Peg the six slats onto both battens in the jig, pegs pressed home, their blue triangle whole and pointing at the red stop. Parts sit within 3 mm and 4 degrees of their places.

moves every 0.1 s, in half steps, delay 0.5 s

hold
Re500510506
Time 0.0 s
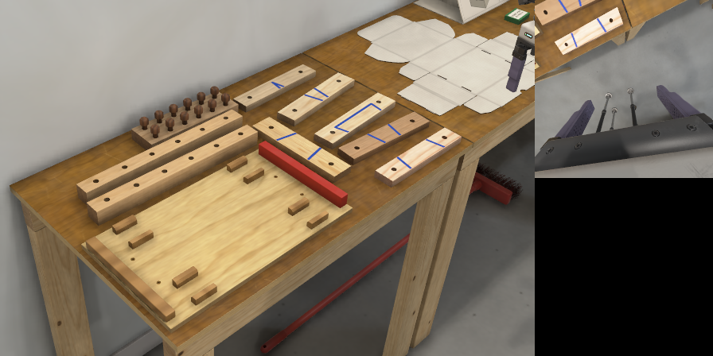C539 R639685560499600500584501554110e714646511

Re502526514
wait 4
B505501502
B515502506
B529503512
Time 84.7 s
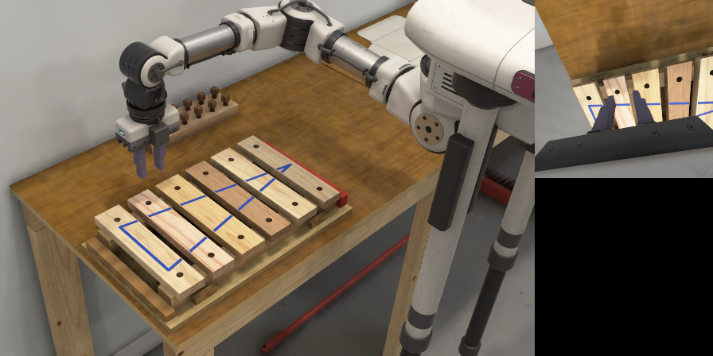C539 R450720525499600500573501569031e523668580

R488500622
R487510620
R487522614
R490542591
R491556562
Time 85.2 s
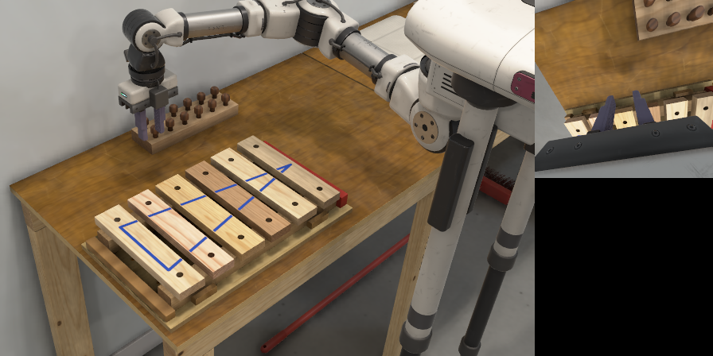C539 R447719553500600499573500569031e530670588

R495550530
R496534512
R500516500
R500510500
hold
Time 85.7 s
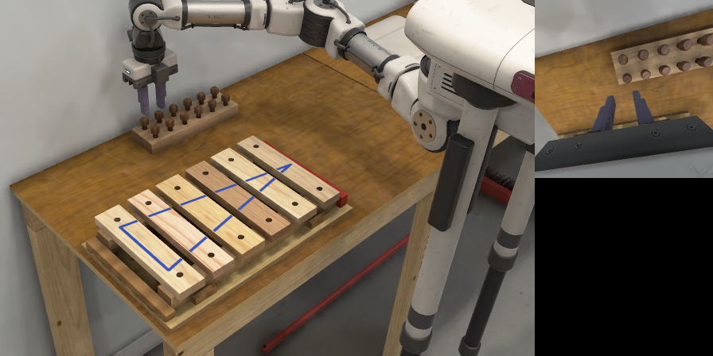C539 R445725580500600499573500569031e534672591

R500502500
hold
hold
hold
R501514502500498500500
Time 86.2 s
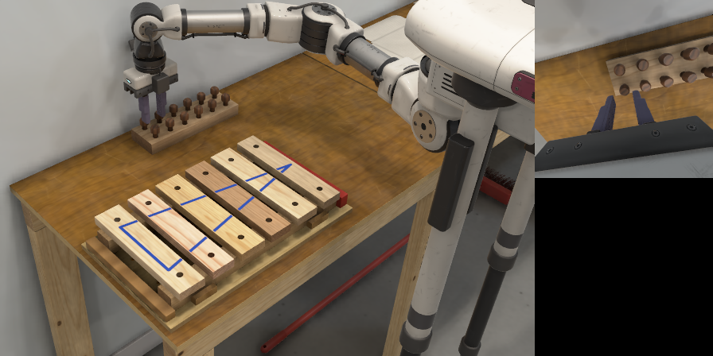C539 R444732582500600500573500569031e534676592

R501528502
R501536502
R500532500
R500524500
R500516500
R500508500
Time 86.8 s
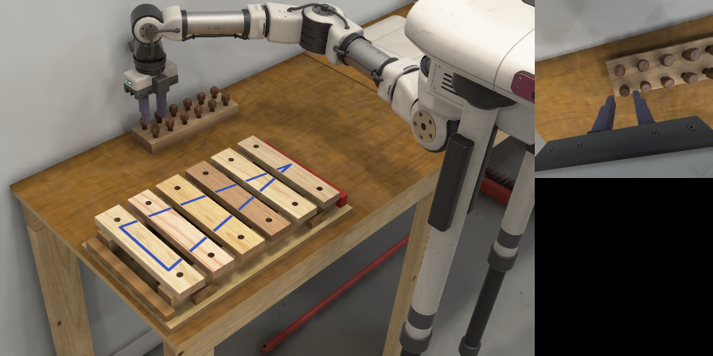C539 R444735583500600500572500569031e535678592

hold
hold
R500500500500500500469
hold
hold
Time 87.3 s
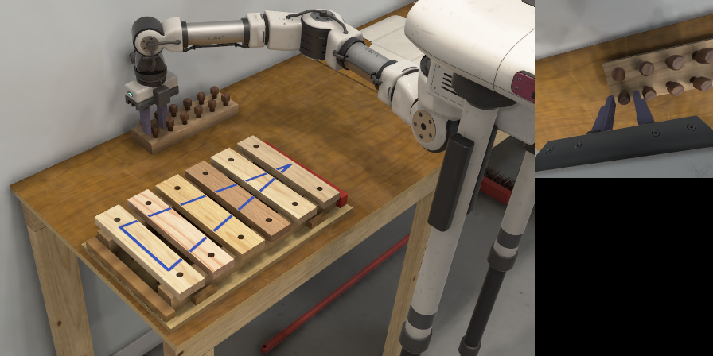C539 R444740583500600500572500569031e535680592

hold
hold
hold
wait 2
R500484500
R502466499
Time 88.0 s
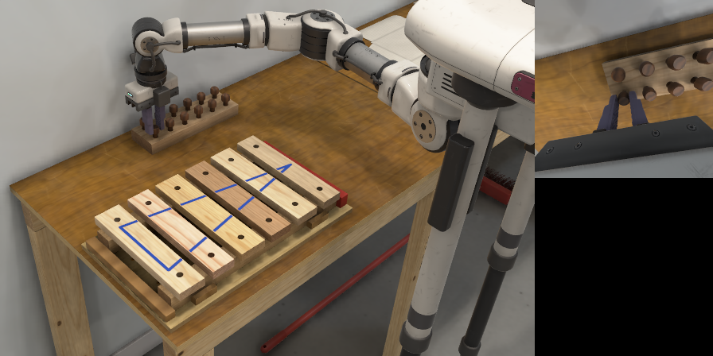C539 R444740583500600500572500569020e535680592

R502434499
R502410495
R507398471
R514408440
R520434412
R523460395
R525484383
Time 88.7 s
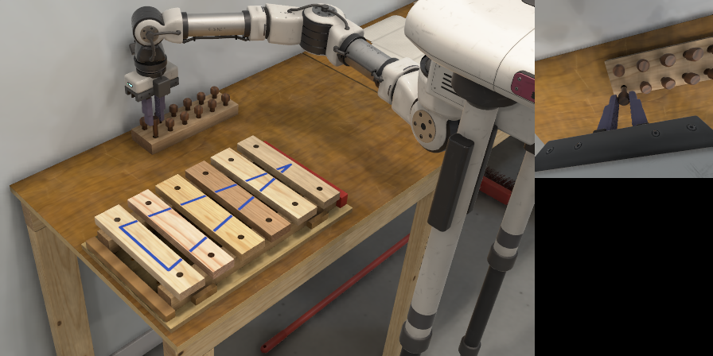C539 R444731582500600500572500569020e535677592

R525494379
R525500379
R525500379e474498478
R526500381e470502476
R526500381500500500500
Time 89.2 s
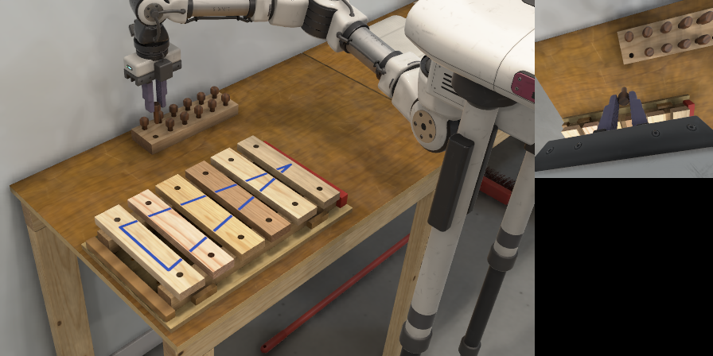C539 R449713561500600500572500569020e535666591

R526502381
R525500379
R525500379
R525500379
R526502381
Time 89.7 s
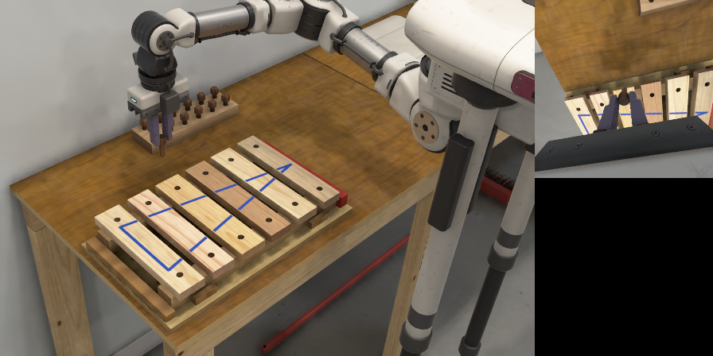C539 R455713533500600500572500569020e530666586

R526500381
R524500382
R524502382
R524508386
R522512396
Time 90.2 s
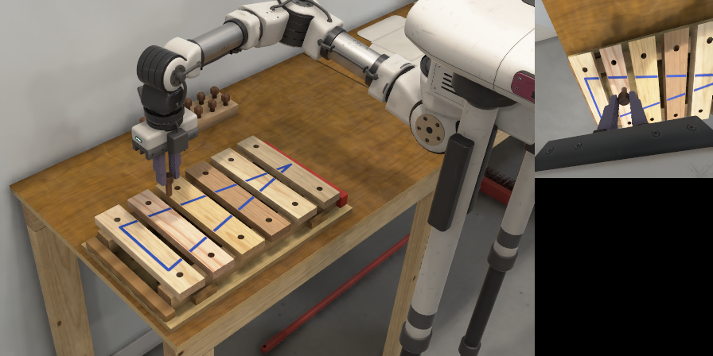C539 R462713503500600500572500569020e519664575

R514516429
R508520462
R502516488
R501510497
hold
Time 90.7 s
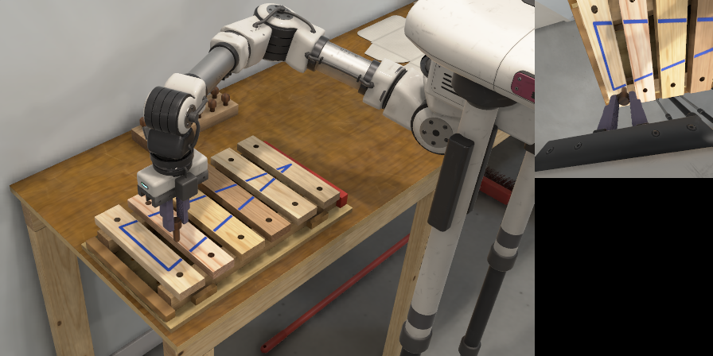C539 R468714473500600500572500569020e508662557

hold
hold
R498514501498500501500
R497528499496502502500
R498534501
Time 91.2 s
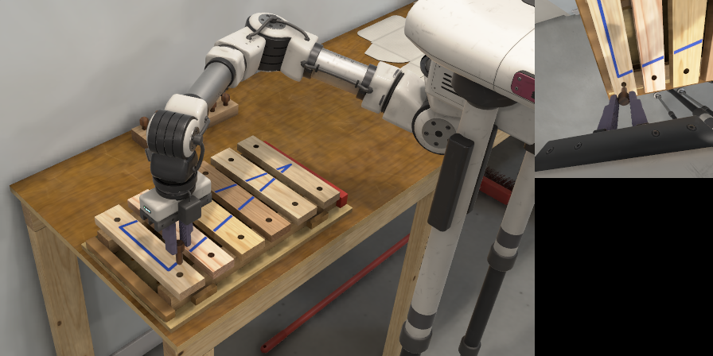C539 R470718466500600500572500569020e505663550

R500530500
R502526499
R502526499
R500532500
R500538500
R499542498
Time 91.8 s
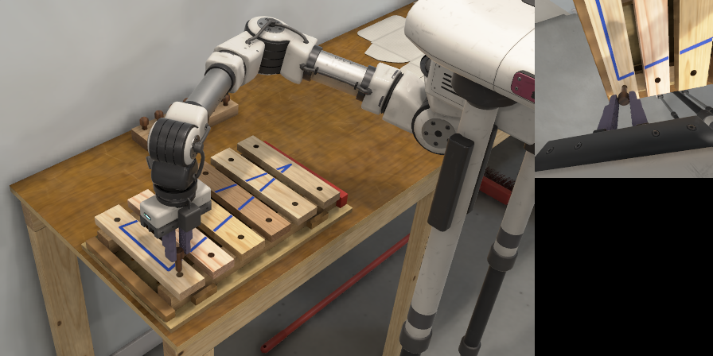C539 R469723466499600498573502568020e505666551

R499544498
R500540500
R500528500
hold
hold
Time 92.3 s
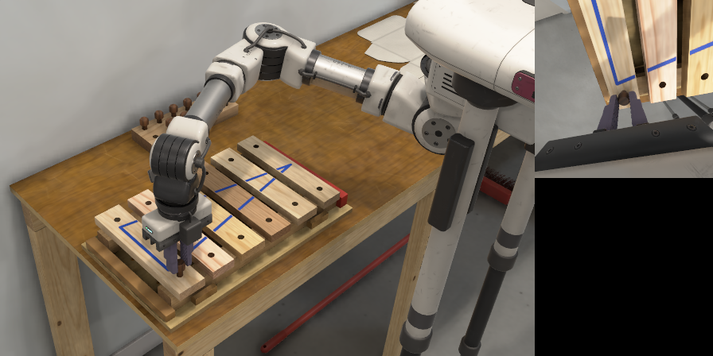C539 R469730466499600498573502569020e504669551

R498508501
R500500500499500498512
R500498500
hold
hold
hold
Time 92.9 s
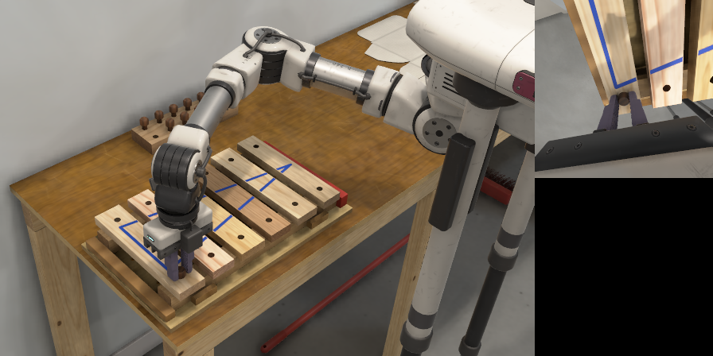C539 R470734466499600499573502569019e504671551

hold
hold
hold
R500488500
R498474501
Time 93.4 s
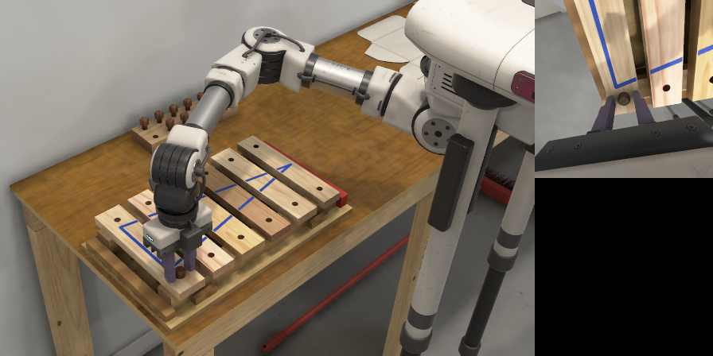C539 R470734466500600498573502569031e504671551

R499450503
R498434512
R489432546
R480448582
R474470608502500499500e536494572
R472486616e540506574
R472496620
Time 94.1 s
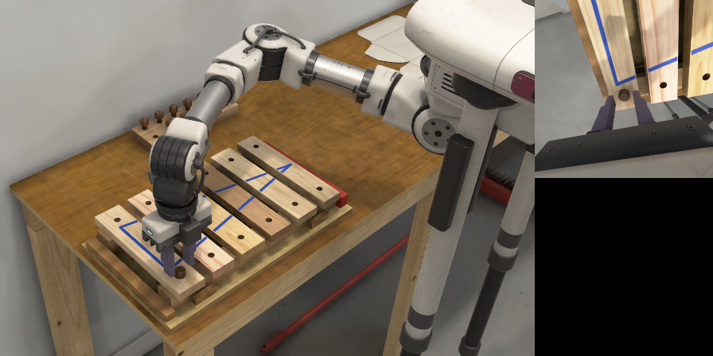C539 R469727466500600498573502569031e505667552

R470500621
R470500621
R471500618
R471500618
R471500618
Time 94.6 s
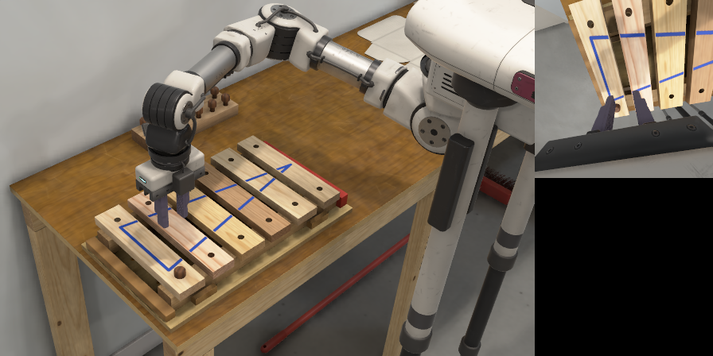C539 R465717486500600498573501569031e512665564

R471500618502500499500
R471500618
R469500619
R470500621
R471500618
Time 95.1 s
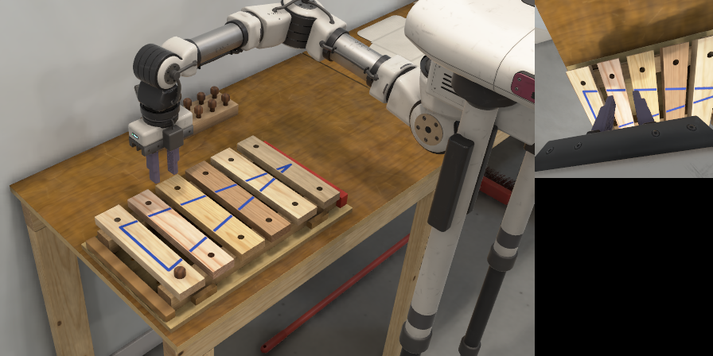C539 R456717519500600498573501569031e525667582

R471500618
R469500619
R469504619
R471518614
R474534604
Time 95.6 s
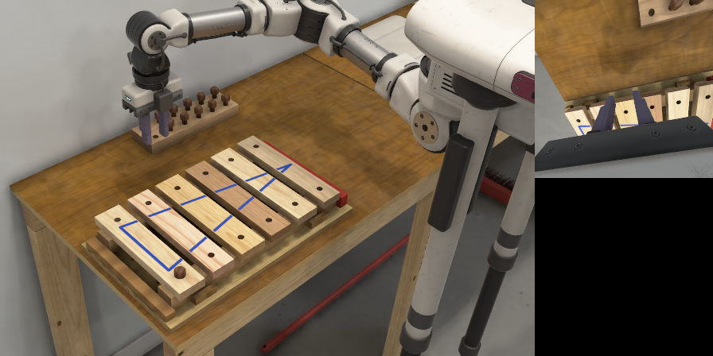C539 R450717546500600499573501569031e530668588

R478554576
R485566547
R493556520
R497534508
R500516500
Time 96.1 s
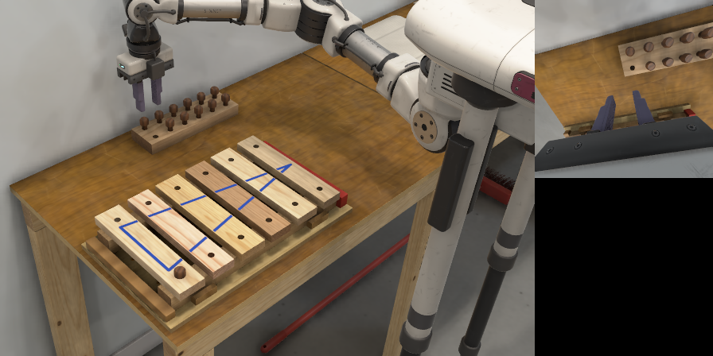C539 R443718576500600499573500569031e532669589

R499508498
R499504498
hold
hold
hold
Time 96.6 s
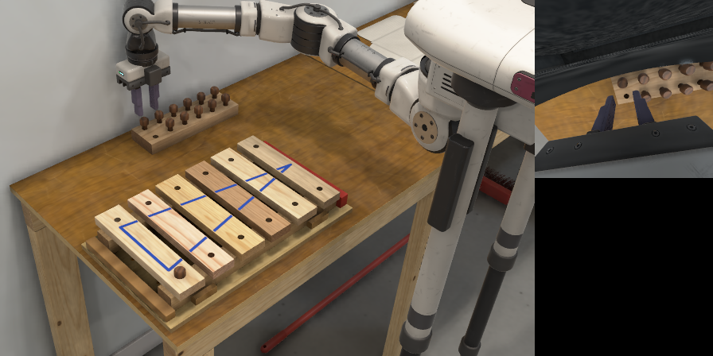C539 R440731588500600500572500569031e530676589

hold
R493502509502500499500
R486506519
R485516517
R492526508
R499532503
R501532502
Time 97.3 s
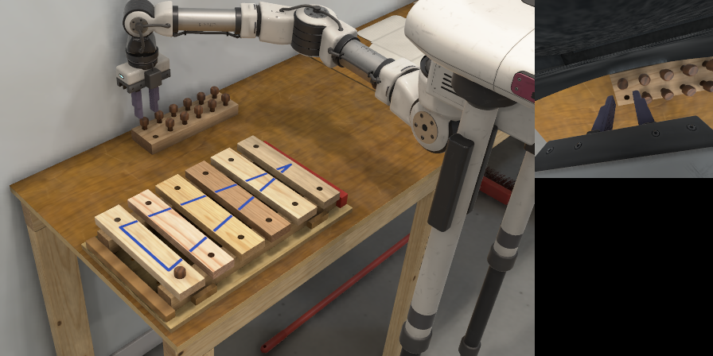C539 R439732588500600500572500569031e530676589

R500524500
R498516501
R500508500
hold
hold
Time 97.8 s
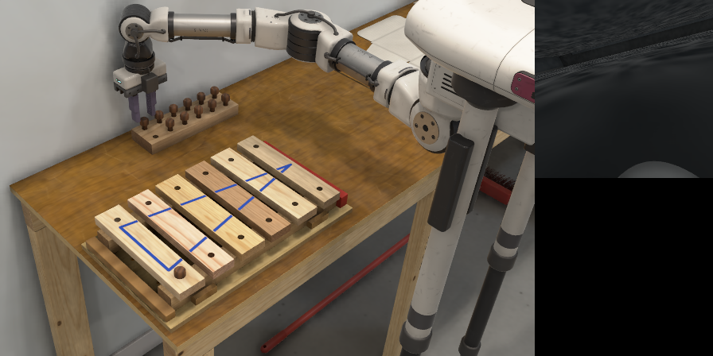C539 R437737590501600501572499569031e528678587

R500498500500500500469
hold
hold
hold
hold
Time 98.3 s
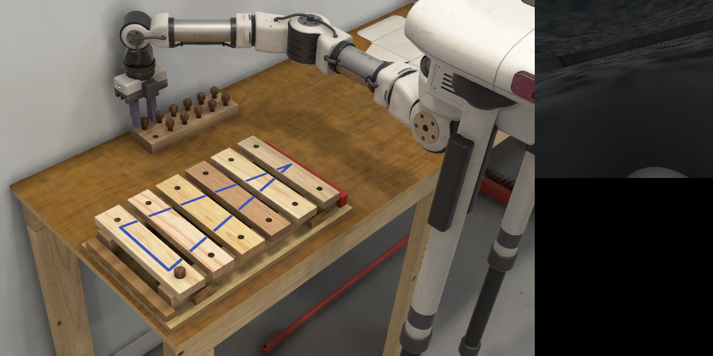C539 R437740590501600501572499569031e528680587

hold
hold
hold
R500490500
R500474500
R499444498
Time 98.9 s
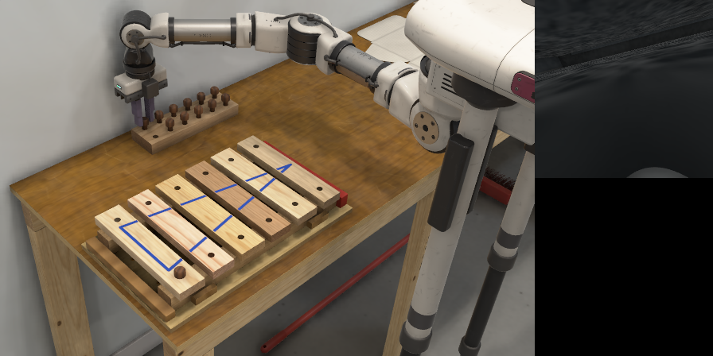C539 R437740590501600501572499569020e528680587

R500422494
R501404476
R500404452
R499422420
R501448398
R501474383
R499490379
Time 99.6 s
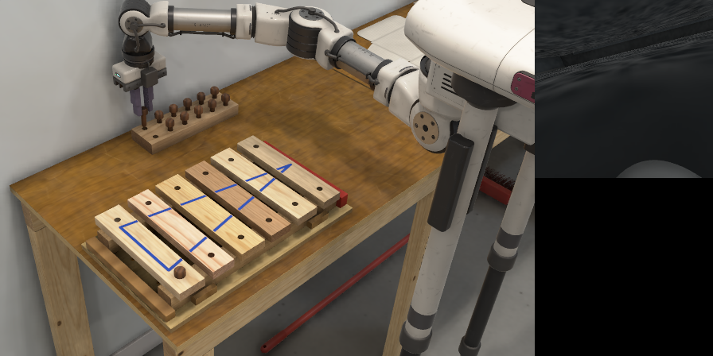C539 R437730590500600501572499569020e528675587

R498498375
R499500377
R499500377
R499500377
R501500376
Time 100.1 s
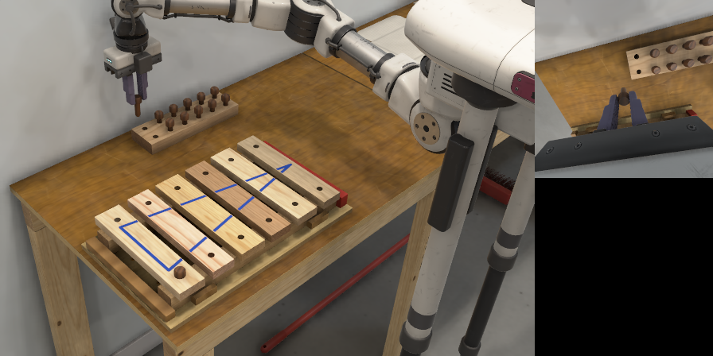C539 R437714570500600501573499569020e526666583

R501500376
R499502377
R498504380
R498508390
R498512408
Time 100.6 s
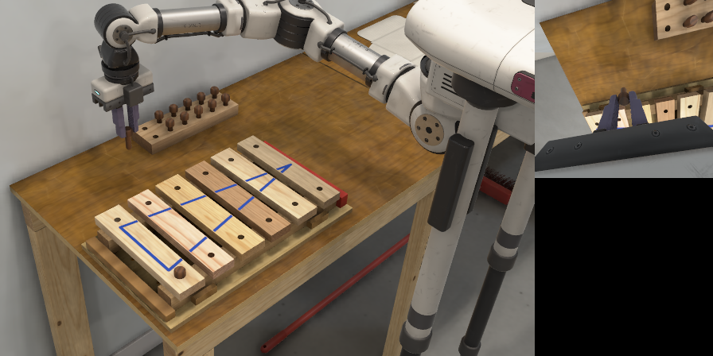C539 R437713539500600501573499569020e519665575

R500518442
R501520471
R501514491
R499508498
hold
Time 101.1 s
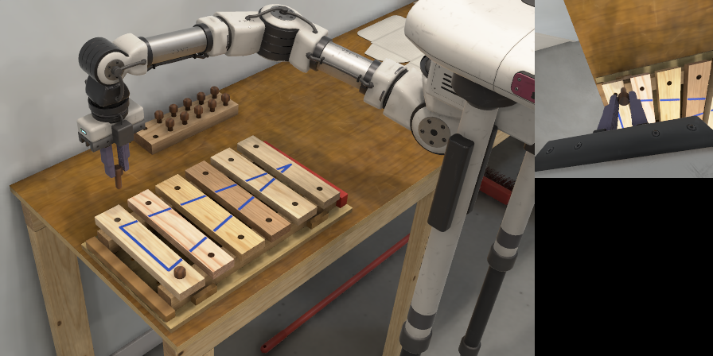C539 R437714508501600501572499569020e510665561

hold
hold
R501516502502500499500
R501530502501500497500
R501536502
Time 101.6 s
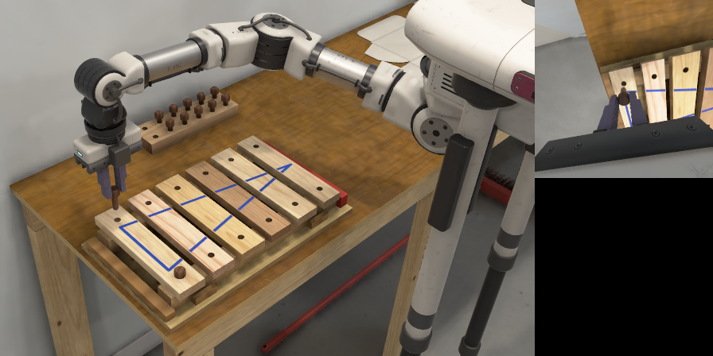C539 R437718500500600500573499569020e507667557

R500528500
R500524500
R500524500
R500532500
R500540500
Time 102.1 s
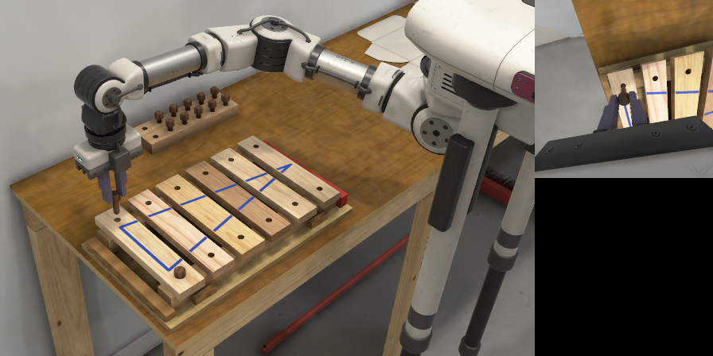C539 R437721501501600501573498569020e507668557

R500544500
R500544500
R500540500e499528503
R500530500
R500518500
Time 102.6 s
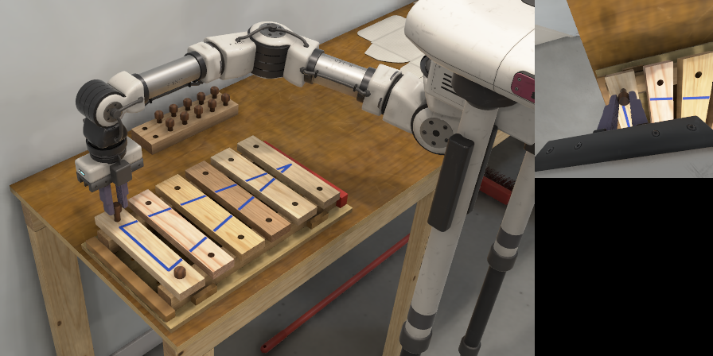C539 R437728500501600501572498569020e507671557

hold
hold
R500510500
R500502500501500497512
R500500500
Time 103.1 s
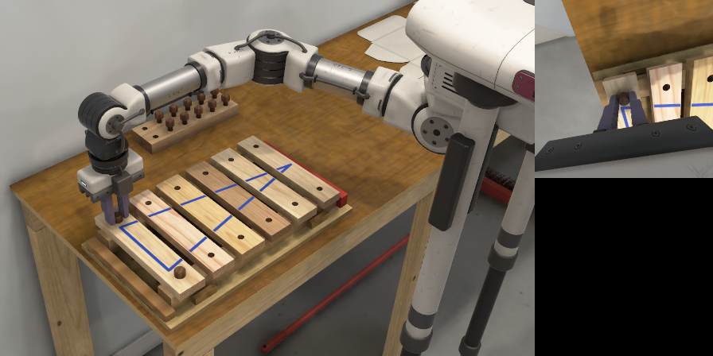C539 R437734500501600501572499569019e506676558

hold
hold
hold
hold
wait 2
R500488500
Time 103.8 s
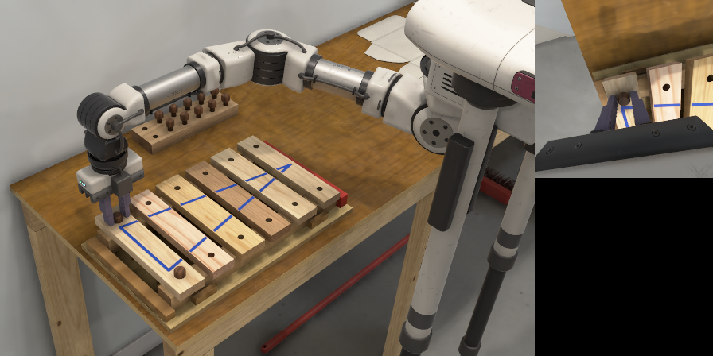C539 R437734500502600501572498569031e506676557

R500474500
R500450500
R502432506
R505420528
R510424556
R515446587
R519472607
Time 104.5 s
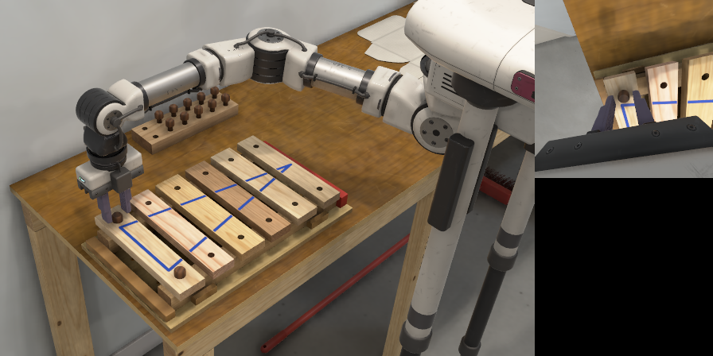C539 R437729500502600501572498569031e506673557

R521490617500500500500
R521496617
R521500617
R521502617500500500500
R519502620
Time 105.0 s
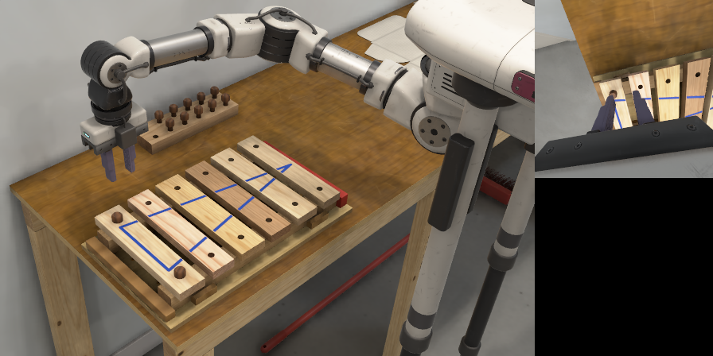C539 R439714513502600501573498569031e511666563

R519500620
R521500619500500500500
R521500617
R519502618501500502500
R518510616
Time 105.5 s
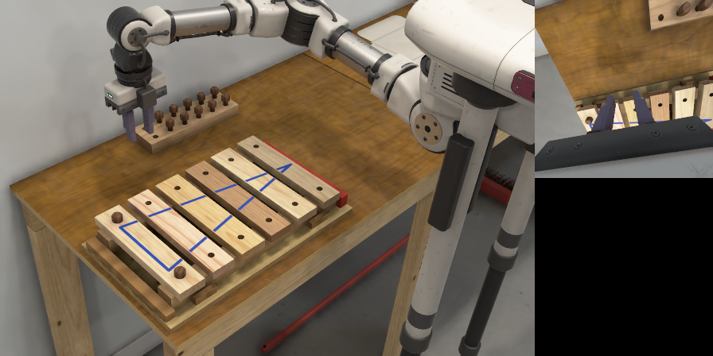C539 R445713546501600501572499569031e526666583

R518532605
R515558589500500500500
R510574561
R504574535500500500500
R501556513
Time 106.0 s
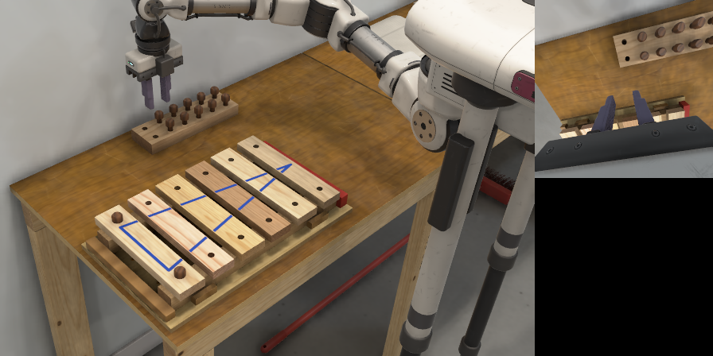C539 R450714576500600501572499569031e538667593

R500536504
R500516500
R502508499
R500504500
R500502500
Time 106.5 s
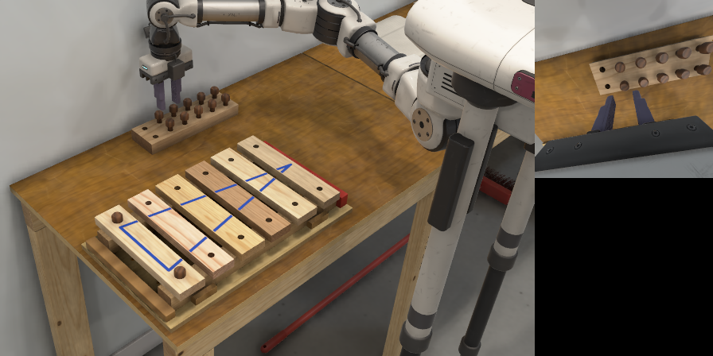C539 R452729589501600500572499569031e542674597

hold
hold
R500514500498500501500
R500528500
R500536500
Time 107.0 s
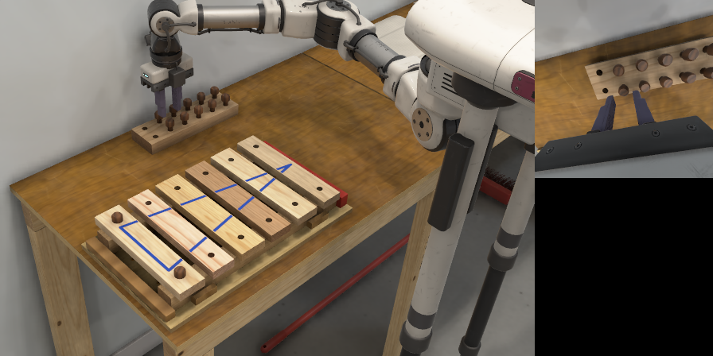C539 R452732590501600501572499569031e542676597

R500530500
R500524500
R500516500
R500508500
hold
R500500500500500500469
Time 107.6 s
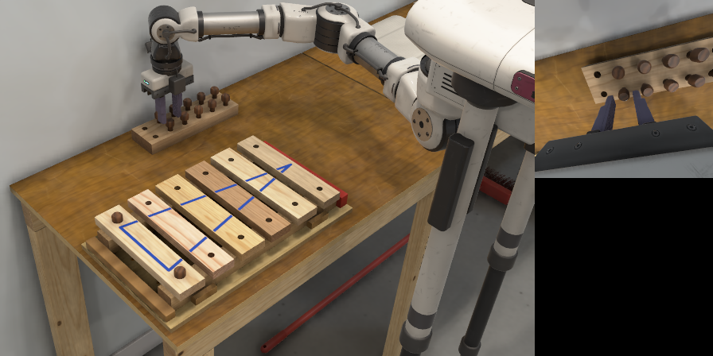C539 R452737590500600500572500569031e543679597

hold
hold
hold
hold
hold
hold
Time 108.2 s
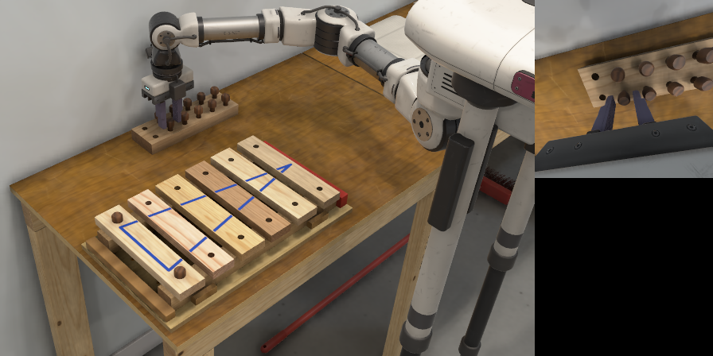C539 R452740590500600500572500569031e543680598

hold
R500488500
R500472500
R502444499
R502422495
R507404475
R512404452
R522422422
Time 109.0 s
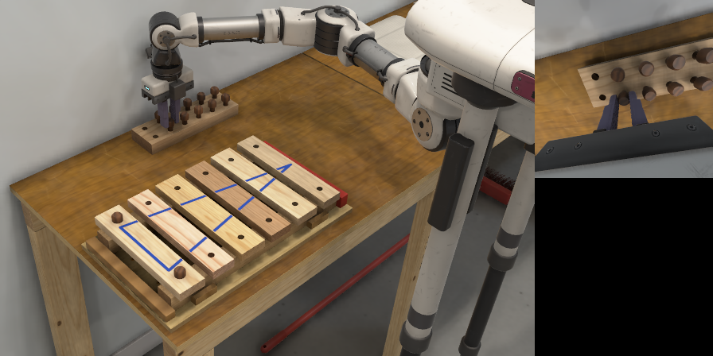C539 R452739590500600500572500569019e543679598

R528448402
R533476387
R533492382e494498496
R533500380
R531502381
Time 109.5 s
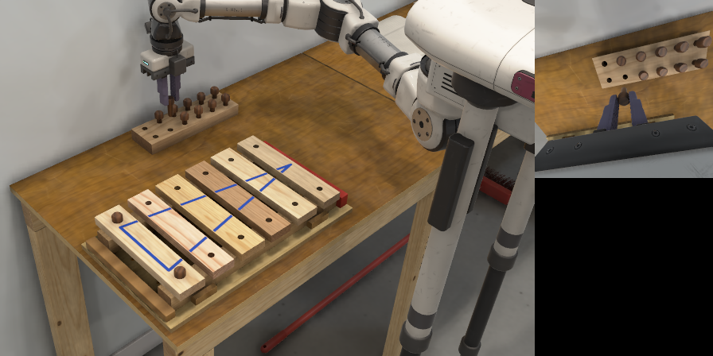C539 R453720585500600500572500569019e543670597

R533500382500500500500
R533500380
R533500382
R531502381
R533502382
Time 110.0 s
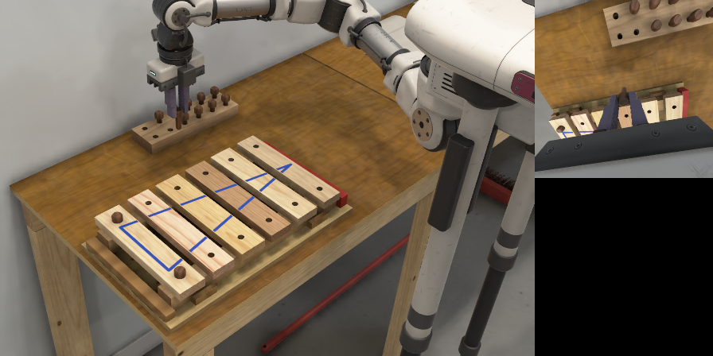C539 R461713558500600500572500569019e543666596

R533500382
R533500382
R531500381
R531502381
R532502385
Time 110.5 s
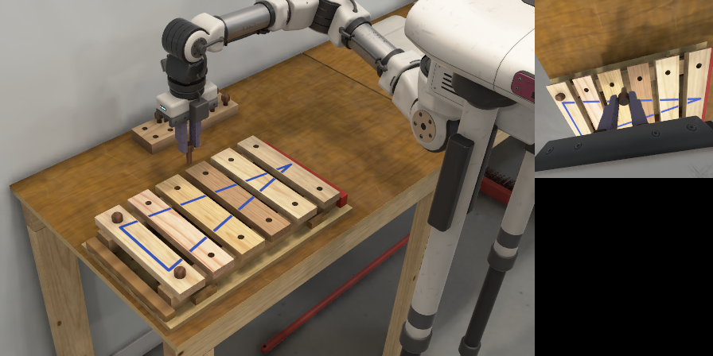C539 R470713525500600500572500569019e533663588

R530508394
R525512409
R515518442
R507518471
R501514491
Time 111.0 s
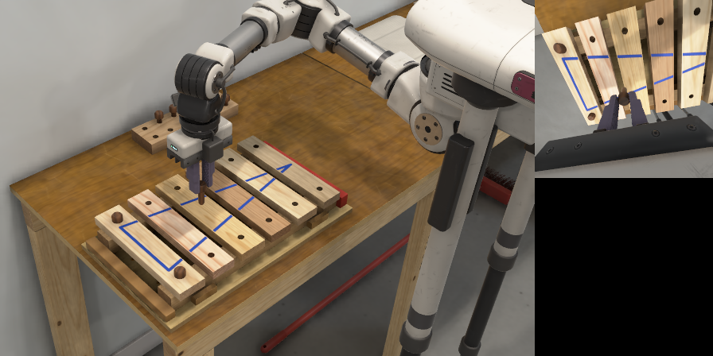C539 R478714495500600500573500569019e519660573

R501508497
R500504500
hold
hold
R498514501
